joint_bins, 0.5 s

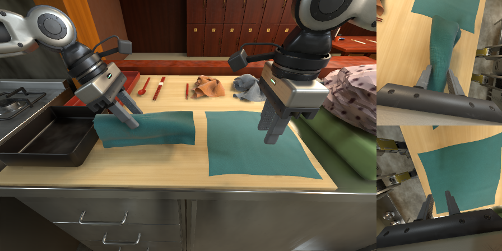R joints 124 45 -105 117 115 -89 -20, 364 -160 100, 0 0 -100, 100 -3 0, 30. L joints 115 50 -108 104 124 -67 -42, 435 131 81, 1 -47 -88, -100 -3 0, 37. Torso joints 374. Base. Head 0 40. Camera 125 0 315, 77 0 -64, 0 -100 0

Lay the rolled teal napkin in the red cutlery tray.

128 128 128 128 128 128 128 69 139 129 133 111 129 116 146 78 128 128 128 128 128 128
